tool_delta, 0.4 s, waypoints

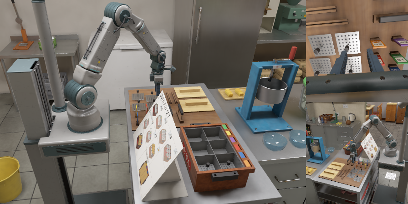R 36 724 1296, 1 100 0, 13 0 -99, 42. Base. Camera 859, 1 52 85, 100 -1 0

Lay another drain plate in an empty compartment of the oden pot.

R481468533500500500500 B500500500
